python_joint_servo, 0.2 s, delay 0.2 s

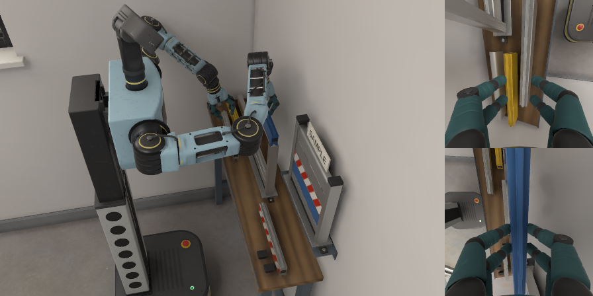R joints 88 1 -76 77 76 -97 73, 488 77 333, 16 5 -99, 99 0 16, 19, tips 19 -17 130, 19 17 131, -19 17 131, -19 -17 131. L joints 54 88 -83 131 52 -57 55, 387 327 141, 33 0 -95, -95 -1 -33, 37, tips 19 27 131, 19 -27 131, -19 -27 131, -19 27 131. Torso joints 761. Base. Camera 125 -1087 1309, 12 71 -69, 98 -19 -1
right.servo_j([1.534, 0.025, -1.331, 1.346, 1.333, -1.700, 1.281])
right.gripper.move(0.019)
right.move_thumb(0.019, -0.017, 0.130)
right.move_index(0.019, 0.017, 0.131)
right.move_middle(-0.019, 0.017, 0.131)
right.move_ring(-0.019, -0.017, 0.131)
left.servo_j([0.935, 1.542, -1.453, 2.286, 0.906, -0.989, 0.956])
left.gripper.move(0.037)
left.move_thumb(0.019, 0.027, 0.131)
left.move_index(0.019, -0.027, 0.131)
left.move_middle(-0.019, -0.027, 0.131)
left.move_ring(-0.019, 0.027, 0.131)
torso.move(0.761)
base.move(0.000, 0.000, 0.000)

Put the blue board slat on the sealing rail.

right.servo_j([1.507, 0.043, -1.346, 1.367, 1.316, -1.679, 1.276])
right.gripper.move(0.004)
right.move_thumb(0.019, 0.005, 0.120)
right.move_index(0.019, -0.017, 0.110)
right.move_middle(-0.019, -0.017, 0.110)
right.move_ring(-0.019, 0.017, 0.110)
left.gripper.move(0.038)
left.move_thumb(0.019, 0.026, 0.131)
left.move_index(0.019, -0.028, 0.131)
left.move_middle(-0.019, -0.026, 0.131)
